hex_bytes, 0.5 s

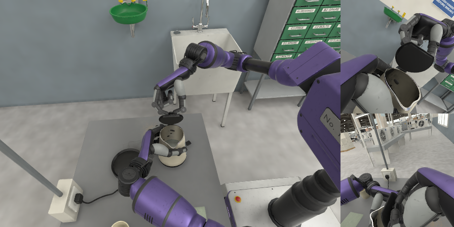R -9 671 607, 6 69 -73, -100 0 -9, 5, tips 30 59 195, 31 103 198, 11 79 110, -18 75 98, -39 74 89. L 17 804 566, 83 38 41, 44 0 -90, 108, tips 26 -10 217, 37 -139 219, 7 -149 219, -22 -155 213, -49 -156 191. Camera 938, -1 73 68, 100 2 0

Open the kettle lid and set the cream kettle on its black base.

76F80577A800906805FFF7F67EC80B7F581E815800800800800800800800800800800800800800800800726800800800800800800800800800800800800800800800
